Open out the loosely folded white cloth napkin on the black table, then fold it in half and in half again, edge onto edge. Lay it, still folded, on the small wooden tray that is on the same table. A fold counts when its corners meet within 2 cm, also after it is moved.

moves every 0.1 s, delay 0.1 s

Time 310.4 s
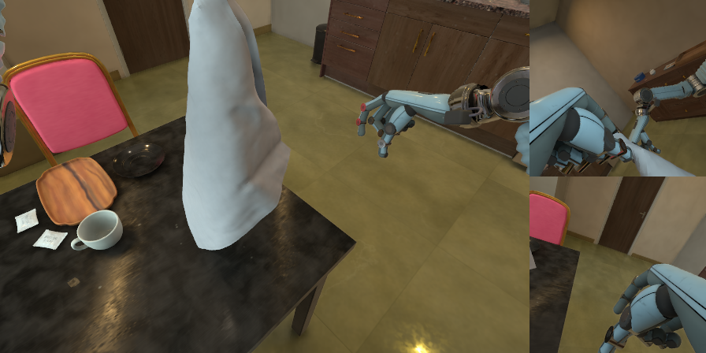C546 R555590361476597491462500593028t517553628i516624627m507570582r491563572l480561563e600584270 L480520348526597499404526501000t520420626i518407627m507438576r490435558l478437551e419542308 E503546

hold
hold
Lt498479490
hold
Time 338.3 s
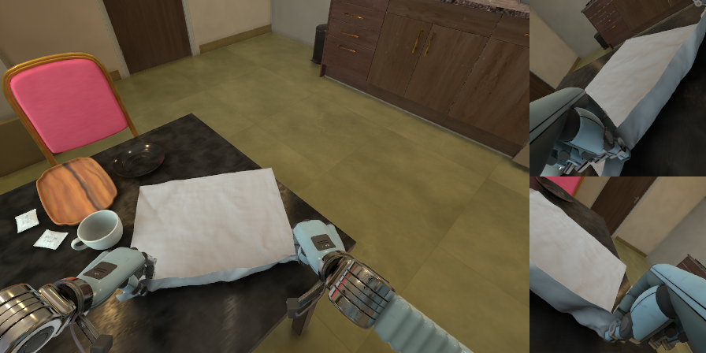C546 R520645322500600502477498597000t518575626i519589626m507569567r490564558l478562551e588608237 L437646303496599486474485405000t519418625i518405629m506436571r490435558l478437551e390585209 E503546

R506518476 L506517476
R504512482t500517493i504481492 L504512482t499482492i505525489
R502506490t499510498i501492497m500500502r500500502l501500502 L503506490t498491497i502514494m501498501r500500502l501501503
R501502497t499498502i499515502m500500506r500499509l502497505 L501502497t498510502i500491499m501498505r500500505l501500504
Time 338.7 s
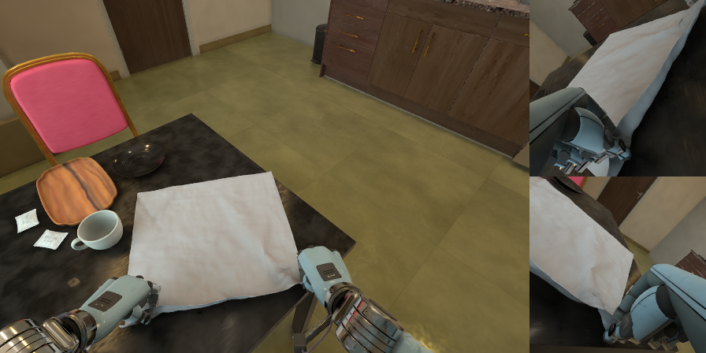C546 R522651314500600501477500597000t518575626i519589626m507569567r490564558l478562551e589608230 L439651295495598483472483406000t519418625i518405629m506435570r490435558l478437551e392585204 E503546

Rt499482502i498524502m500500508r500499507l502499509 Lt497522503i498478499m501497510r501503510l502502510
Rt499483500i497531500m500499512r500500510l501499507 Lt497525502i498475499r500501510l501501505
R500500500i499520499l501500505 Lt497516501i499482499
Rt499491500i500509499m500500506r500499504l501500502 Lt498508499m501498504r500500503l501500502
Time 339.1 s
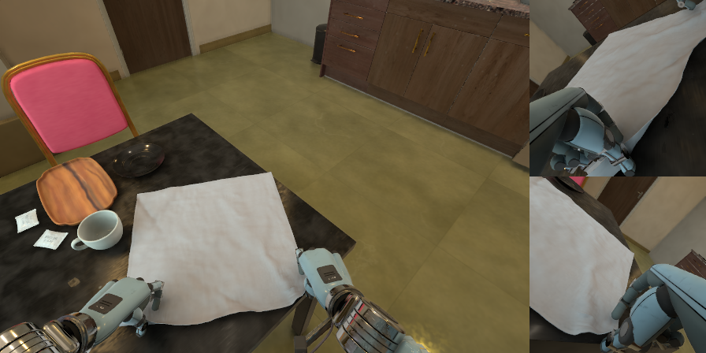C546 R522651314500600500477500597016t516560628i516617628m507569578r491563569l479560560e589608229 L439651295495598483472483406014t518438628i516383628m506434578r491438569l479439559e393585203 E503546

Rt500499501r500500502l501500502 Lt498503499r500500502l501500502
Rt501499498 Lt499502498l501500502
Rt501504498 Ll501500502
Rt500502499 Li501509500m500501499r500500499l501500501
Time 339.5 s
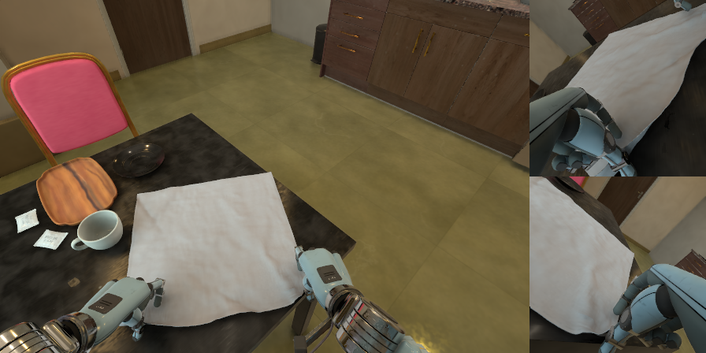C546 R522651314500600500477500597025t517555628i517621627m507570582r491563572l480560563e589608229 L439651295495598483472483406024t517445628i516378627m507430582r491437572l479439561e393585203 E503546

Lt500492500i502517499m500501496r500500496l501500497
Lt499499499i500498500m500501500r500499500l501500501
R500500500 L500501500
R500501500e503498503 Lr500500502
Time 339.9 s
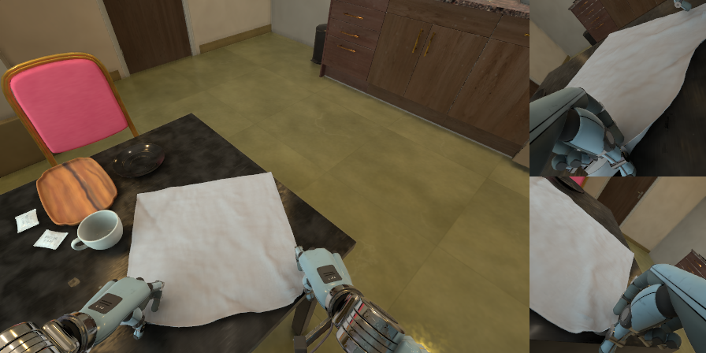C546 R522651314500600500477500597024t517555628i517621627m507570582r491563572l480560563e589608229 L439652295495598483472483406021t517443628i516382627m507430581r491437571l480439562e393585203 E503546

R500501498e503498501 L501501498t499500500
R501501496e502499497 L501501496
R502501493e502499494 L502502493
R502501492e502499492 L502502491i500499501
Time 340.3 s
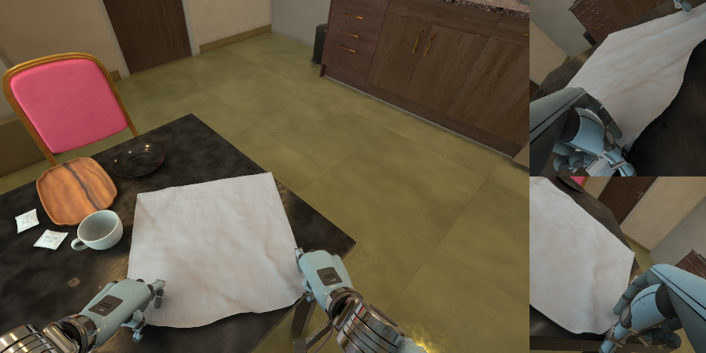C546 R522652313500600500477500597024t517555628i517621627m507570582r491563572l480560563e590607229 L440652294495599484472483406023t517444628i516379627m507430581r491437572l480439562e393585203 E503546

R502500492 L502502490
R502499491 L502501490
R502498492 L501500490
R502497493 L501499492i500501501
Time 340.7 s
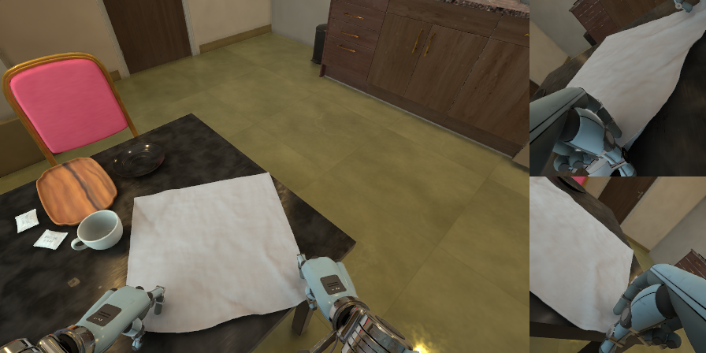C546 R523652309500600500477500597024t517555628i517621627m507570582r491563572l480560563e591607225 L441651290495599484472483406024t517444628i516377627m507430581r491437572l480439562e394584199 E503546

R501494495 L501495495i500502500
R500491498 L501492497
R500489502499500500500 L500489501498500501500
R499486506498500500500 L499485506
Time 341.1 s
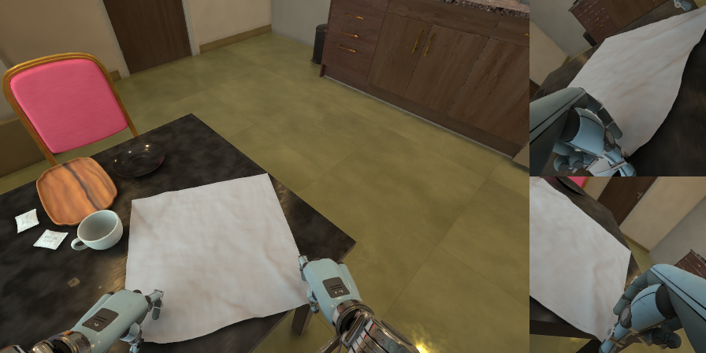C546 R523648308500600500477500597024t517555628i517621627m507570582r491563572l480560563e592606224 L441648288495598483472482406023t517444628i516379628m507430581r491437572l480439562e393582198 E503546

R498481509497500499500 L498481510498500501500
R498478510497500499500 L498479510497500501500
R498481509497500499500 L498482508497501500500
R498487506 L499487505498501500500
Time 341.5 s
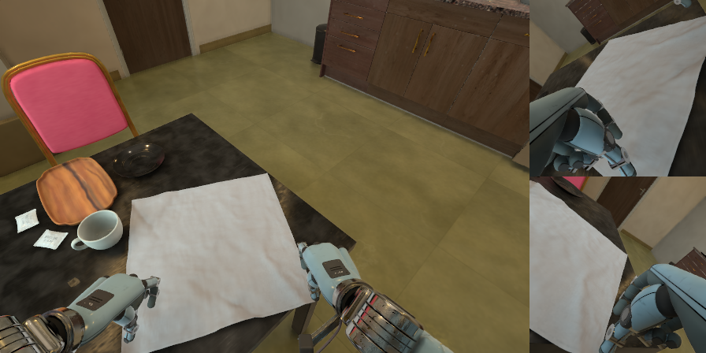C546 R523640311501600496478504597024t517555628i517621627m507570582r491563572l480560563e592606231 L440640292494598479472479406023t517444628i516379628m507430581r491437572l480439562e390581203 E503546

R499493503 L500493503
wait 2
L500500500
E502501
E515511
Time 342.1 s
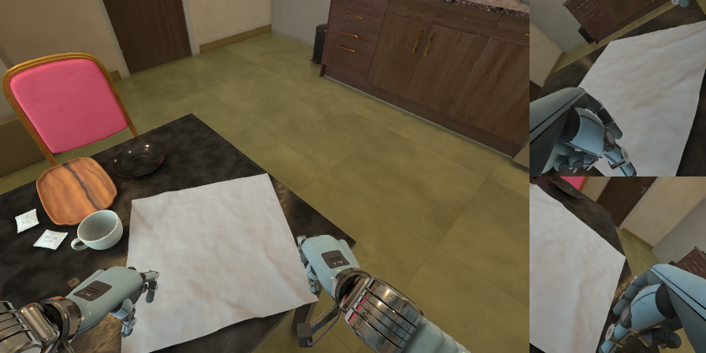C546 R522638312502600495478505597024t517556628i517621627m507570582r491563572l480560563e591606235 L440638293494597478471477407023t517444628i516379628m507430581r491437572l480439562e387579207 E503546

E534525
E546533
E539528
hold
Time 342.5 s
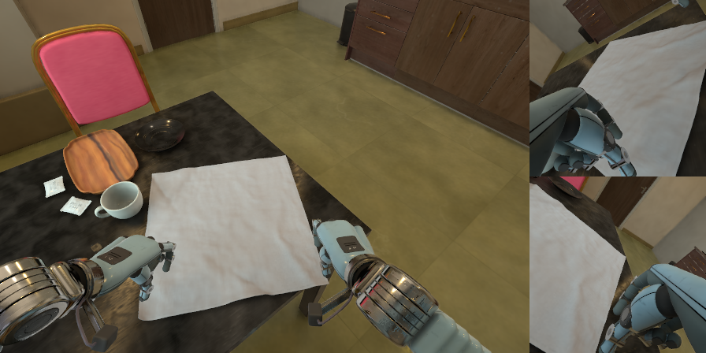C551 R531636310501600495489505599024t517556628i517621627m507570582r491563572l480560563e591605225 L447636300491597479461477411023t517444628i516379628m507430581r491437572l480439562e385578220 E509551

hold
hold
hold
hold
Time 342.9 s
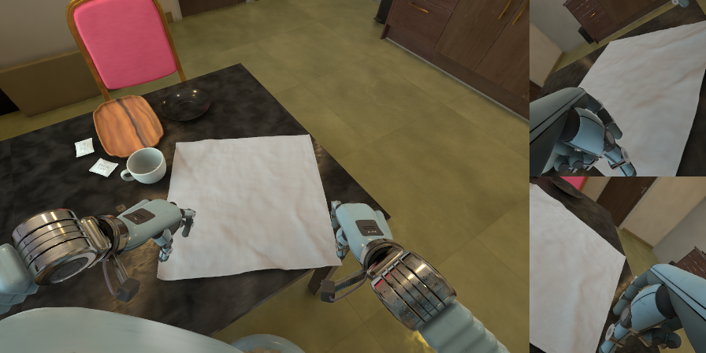C554 R537635308501600495497505600024t517556628i517621627m507570582r491563572l480560563e591604219 L453635305490597480454477414023t517444628i516379628m507430581r491437572l480439562e385577230 E514554

hold
R497500508 L498499507501496500500i500499500
R495499517500499500500t499500500i500501500 L496498516502493499500t499501500i500498500
R492498527501499500500 L495499525504490498500
R490498535502499500500t500499500i500502500e492502533 L494499531505486498500t499501500i500498500
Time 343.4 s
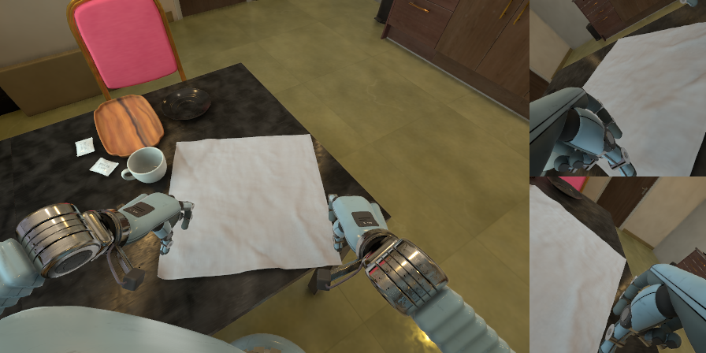C554 R536635313501600495496505600024t517555628i517622627m507570582r491563572l480560563e589604223 L452635309492598481460480410024t517445628i516378628m507430581r491437572l480439562e386579231 E514554

R489501538502498500500 L492500534506485498500
R489503539t500499500i500502500 L492503535506485499500t499501500i500498500
R488507539502499501500t499499500 L493507535507484499500i500499500
R488510540t499499500i500502500 L493511535507484500500t499502500i500498500e525528510
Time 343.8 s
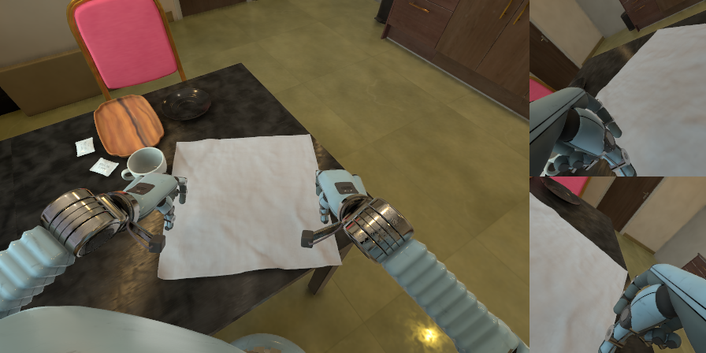C554 R531636330501600497494503600027t517554628i516624627m507570582r491563572l480560563e585605238 L449636325498599489482489402026t516446628i516376628m507431582r491437572l480439562e394590234 E514554

R489513538502499500500t499499500 L493513533506485500500i500499500
R490513534502498500500 L494514531506486500500
R493510526 L495511523505490501500
R495507517 L497507515504493501500
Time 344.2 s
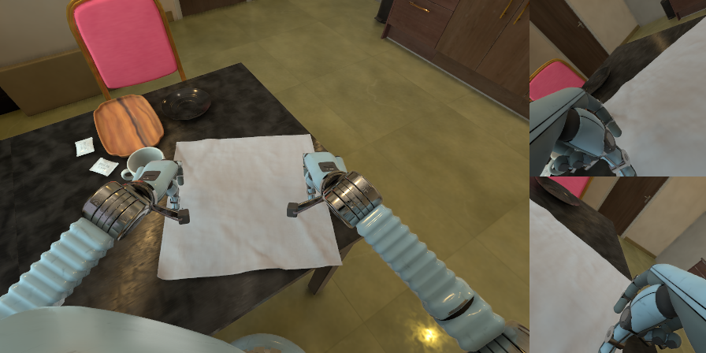C554 R526641346501600499492501600028t517552628i516625627m507569582r491563572l480560563e578605250 L446642339501600497504497400028t516447628i516375628m507431582r491437572l480439562e405601238 E514554

R497504508 L499503507
R500501502501500500500
hold
R500500499
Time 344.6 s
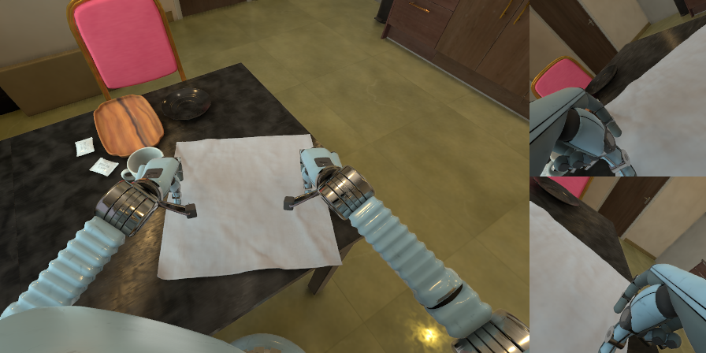C554 R525643350501600499492501600029t517552628i516625627m507569582r491563572l480560563e576605253 L445643343500600500508500400028t516447628i516375628m507431582r491437572l480439562e409604240 E514554

R500502499 L500502500
R501508498 L501508499
R503514497 L503514497
R503515497 L503515497
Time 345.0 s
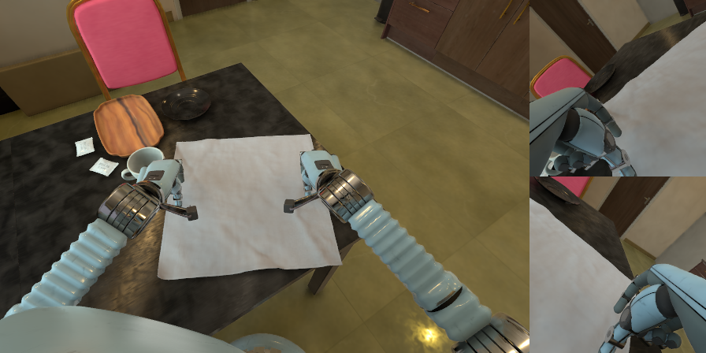C554 R526646349501600499492501600029t517552628i516625627m507569582r491563572l480560563e575606251 L446646342500600500508500400028t516447628i516375628m507431582r491437572l480439562e410605239 E514554

R502513498 L502513498
R501510499 L501510499
R500506500 L500507499
R500504500
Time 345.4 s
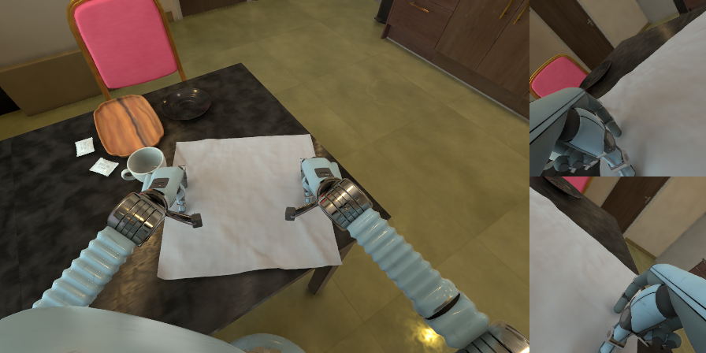C554 R526650349500600500492500600029t517552628i516625627m507569582r491563572l480560563e575606250 L446650342500600500508500400028t516447628i516375627m507431582r491437572l480439562e412606238 E514554

R500504500500500500500
hold
hold
Rt500505500i500495501 Lt500495500i500505500
hold
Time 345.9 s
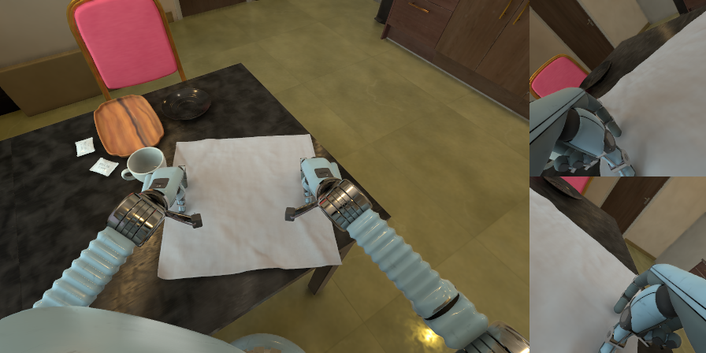C554 R526650349500600500491500600028t516552628i516625627m507569582r491563572l480560563e575607250 L446650342500600500508500400027t516447628i516375627m507431582r491437572l480439562e412606238 E514554

hold
R501504499t499505499i500495500 Lt500495499i501505500
Ri500495500 Li500505500
Rt499505499i500495500 Lt499495500i500505501
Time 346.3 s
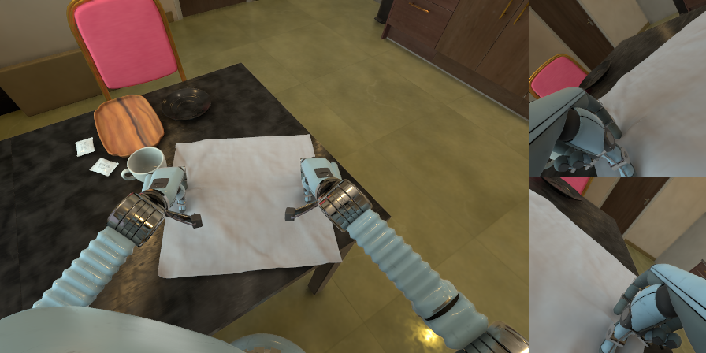C554 R526650349500600501491499600021t517558627i516621627m507570582r491563572l480560563e575607250 L446650342500600500508500400020t517442627i516381627m507430581r491437572l480439562e412606238 E514554

Rt499505499i500495500 Lt499495500i500505501
Rt499505499i500495500 Lt499495499i500505500
Rt499505499i500495500 Li500505500
Rt499505500i500495501 Lt499496499i500505500
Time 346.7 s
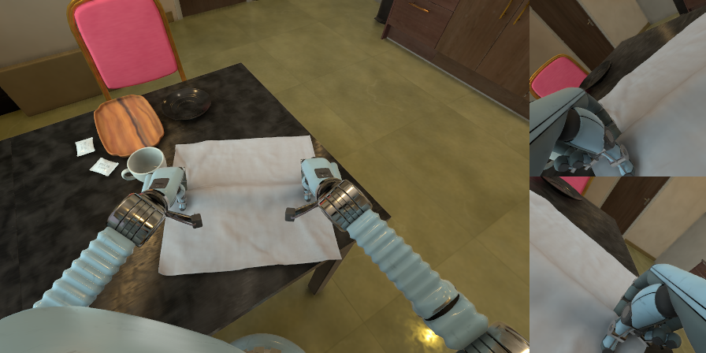C554 R526650349500600501491499600015t517563627i516618627m507570582r491563572l480560563e575607250 L446650342500600500508500400015t517439627i516385627m507430581r491437572l480439562e412606238 E514554

Rt499505500i500495501 Lt499495500i500505501
Ri500495501 Lt499495500i500505501
Ri501495501 Li500505501
Rt499507500i501494500 Li501505501
Rt499508499 Lt499493500i501505500
Ri500501500 Lt499493499i501505500
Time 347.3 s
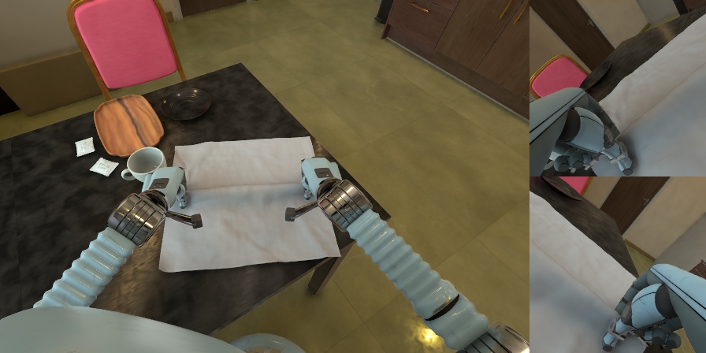C554 R526650349500600501491499600007t517568627i516613627m507570582r491563572l480560563e575607250 L446650342500600501508501400007t517434627i516390627m507430581r491437572l480439562e412606237 E514554

Ri500502500 Lt499494499i500505500
hold
Li500500501
Rt499501501i500499501
Rt499504499i501491499m500499497r499500498l500501498 Lt498499501i500500501
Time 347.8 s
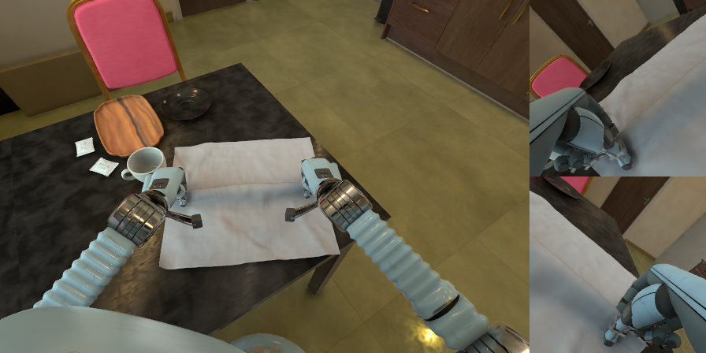C554 R526650349500600501491499600002t517573627i516612626m507570582r491563572l480560563e575607250 L446650342500600501508501400000t518427627i516393627m507431582r491437572l480439562e412606238 E514554

Rt499511497i502482497m500499496r500499496l501500496 Lt499496499i501509499m500501498r499500498l500500498
Rt500516494i503477495 Lt499489497i502517496m500501496r500501496l501500496
Rt500515492i502482496m501499496r500500496l501500496 Lt499484494i504526492m501501496
Rt500516493i503484496r499500496l501500496 Lt500484492i504521494m501501496r500500496l501500496
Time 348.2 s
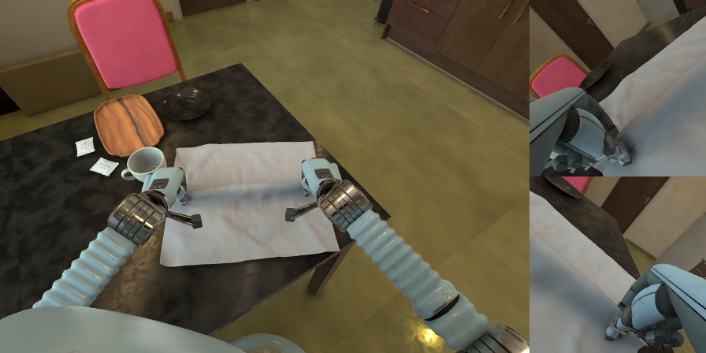C554 R526651349500600500491500600000t518581625i518596624m506569582r491562568l480560559e575607250 L446650342500600500508500400000t518421626i518404625m507433581r491438569l480439560e412606238 E514554

Ri503485497m501499496r499500496 Lt499485493m501501496r500500496l501500497
Rm501499496r500500496l500500497 Lt499485493r499500496l500500497
Rt499516493r500500496l500500497 Lt499484493i497516495r499500496l500500497
Rr500500496l500500497 Lr499500496l500500497
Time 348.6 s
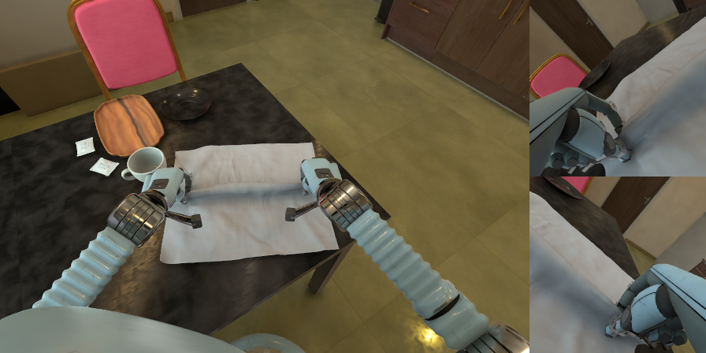C554 R526650349500600500491500600000t519581626i520596624m507568581r491562563l479561555e575607250 L446650342500600500508500400000t519420626i526407625m507433581r491439565l479439556e412606238 E514554

Rr499501497l500501497 Lr500500496l500499497
Rt499518492i501483496m500499496 Li493513495r500499497l500499497
Rr499502498l500501498
Li497516494m501501496r499498498
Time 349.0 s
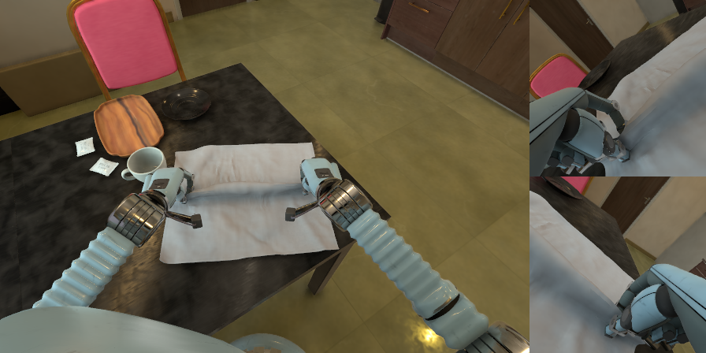C554 R526650349500600500491500600000t519581626i519595625m507568580r490562560l478562552e575607250 L447650342500600500508500400000t516419625i520406626m506433581r491438560l478438552e412606238 E514554

Ri502483495m501499496r500502499
Rr500502499 L500504500
Rm501499496 Lr500498499
hold
Lm501501496r500498499
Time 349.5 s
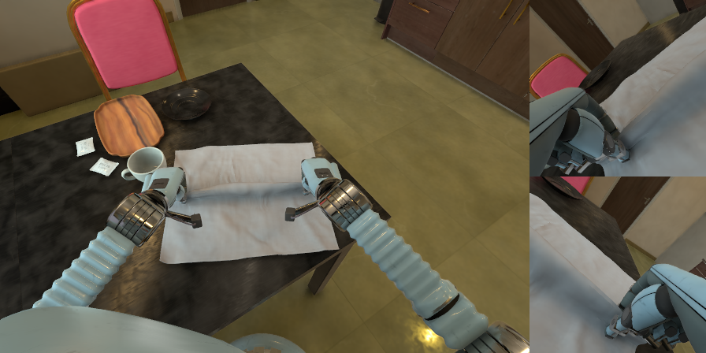C554 R526650349500600500491500600000t518581626i518595625m507568580r490565558l478562551e575607250 L446650342500600500508500400000t518419626i518405626m506433580r490436558l478438551e412606238 E514554

hold
hold
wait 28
R502492502e505496505 L501492502
R503479505 L502480504
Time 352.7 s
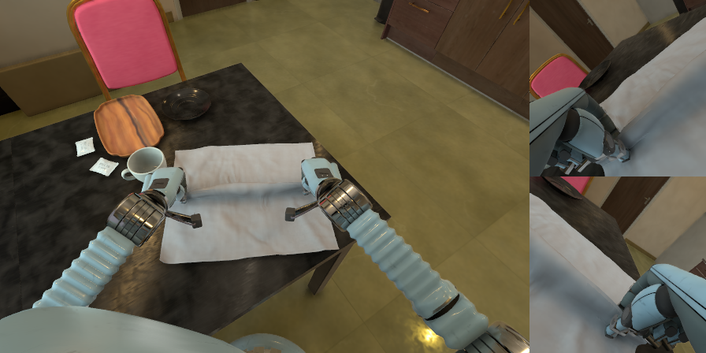C554 R526650349500600500491500600000t518581626i518596625m507568580r490565558l478562551e575607250 L446650342500600500508500400000t518419625i519406626m506433580r490435558l478438551e412606238 E514554

R503466508 L503467508
R504459509501500500500 L504459509501500500500
R503458513503500500500 L503457513503500500500m501501496
R502459516504500501500 L503459517504500501500e495495524
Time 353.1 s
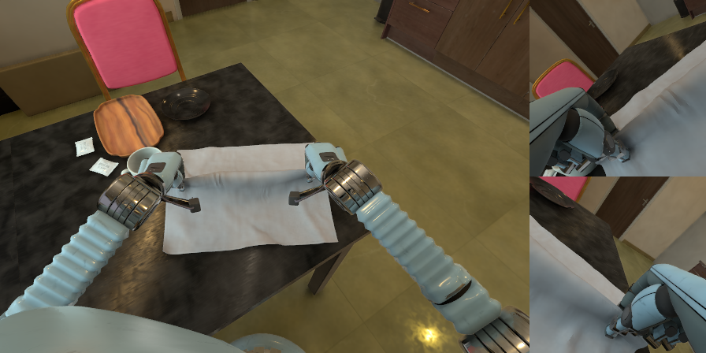C554 R527637351500600501492499600000t518581626i518596625m507568580r490565558l478562551e578603255 L448637345500600500508500400000t518419625i519406626m506433580r490435558l478438551e410605243 E514554

R501460520506500501500 L502460520506500501500e496495525
R501460523509500500500 L501461523509500501500
R500462524510500500500 L500462524510500500500
R500463525510500501500 L500463525510500500500
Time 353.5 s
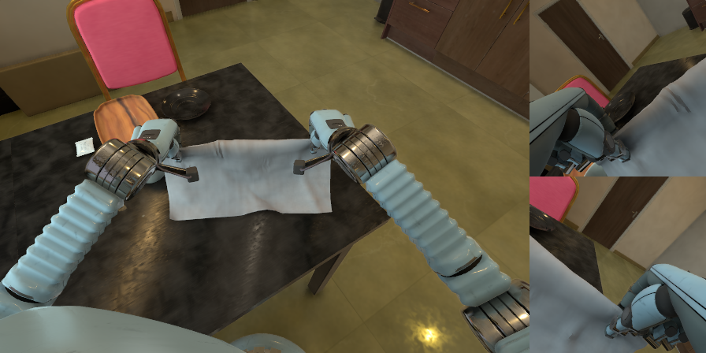C554 R528617362499599512492488599000t518581626i518596625m507568580r490565558l478562551e578597264 L448617355499599512508512401000t518419626i519406626m506433580r490435558l478438551e409603256 E514554

R500468523510500501500 L500468524509500501500
R500475521509500501500e500492511 L499475521509500501500
R500489515508500501500 L499489514508500501500
R500503506507500500500 L500503506507500501500
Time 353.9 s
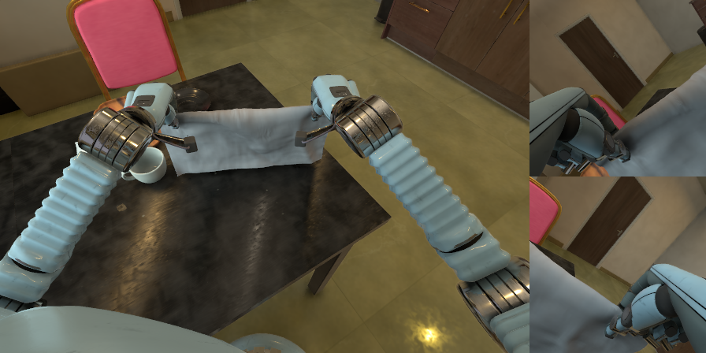C554 R528604373498597526492474596000t518581626i518596625m507568580r490565558l478562551e578594268 L448604366498597525508526404000t518419626i519406626m506433580r490435558l478438551e410602262 E514554

R500511491 L501511492
R502512478500500500500 L502512479499501500500m501501496
R503513470497500500500 L502512470494502499500
R503513466494500500500 L503513466490503499500e487494484
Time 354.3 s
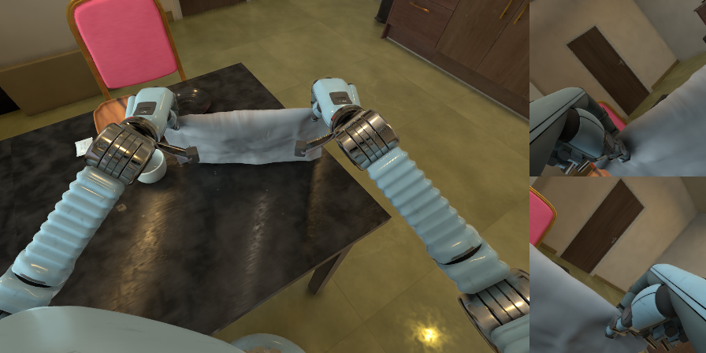C554 R528608369498596530492470595000t518581626i518596625m507568580r490565558l478562551e578598263 L448608363497596529507529404000t518419626i518406626m506433580r490435558l478438551e411604256 E514554

R503513465493500500500 L503513466487504499500e484490489
R503514467492500499500 L502513468485505500500e486490493
R502515470492500499500 L502514471485506500500e487490496
R502517472492500499500 L502516474485506500500
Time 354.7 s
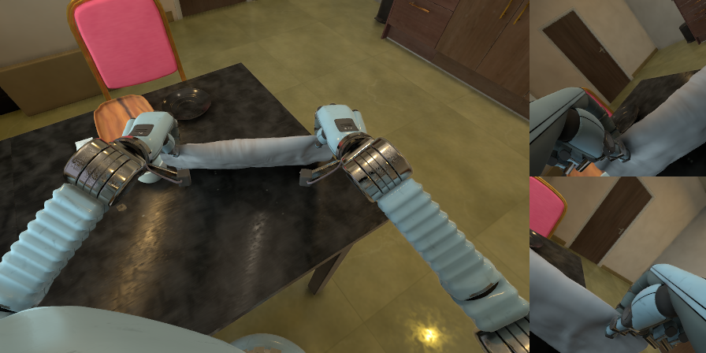C554 R530614352499598519492481598000t518581626i518596625m507568580r490565558l478562551e583602252 L450615346500600509501509400000t518419625i518406626m506433580r490435558l478438551e403600249 E514554

R502518475493500499500 L502517476485506501500
R502517478493500500500 L502518479485506501500
R502518479493500500500 L503518480485506501500
R502519479494500499500 L503519480486506501500m501501496
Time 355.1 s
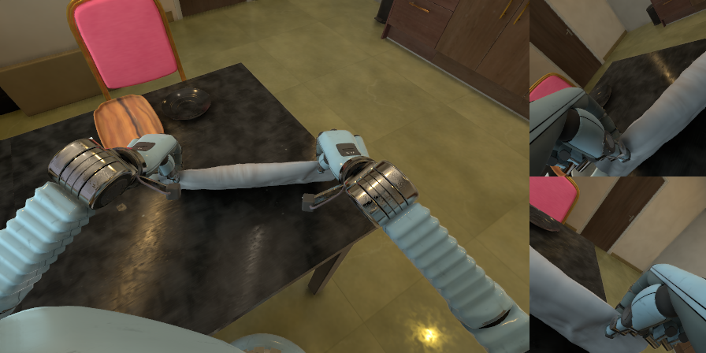C554 R530621342499599510492490599000t518581626i518596625m507568580r490565558l478562551e584603247 L451622336499599489493489401000t518419626i518406626m506433580r490435558l478438551e400597249 E514554

R502522477495500499500 L502522479487505501500
R502525476495500500500 L502525477489505502500
R502526477496500500500e504502478 L502526478492504501500
R502526479t500518492e504502478 L502526479495502501500
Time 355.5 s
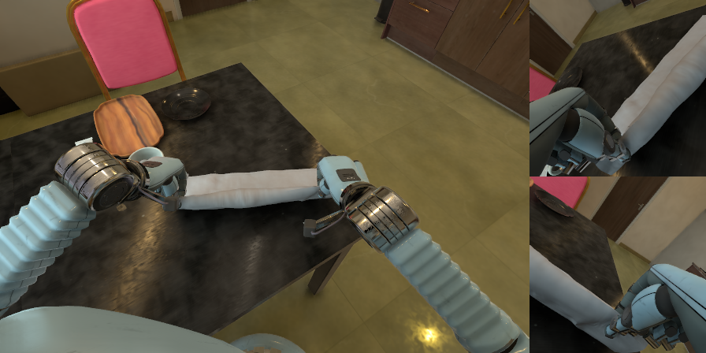C554 R531631332500600502492498600000t518582626i518596625m507568580r490565558l478562551e585605239 L452631325495595471485470406000t518419625i518406626m506433580r490435558l478438551e399595249 E514554

R501527480499500500500 L502526480
R502527481 L502526481499500500500
R501522483m501499496 L501523483
R501517487 L501518487
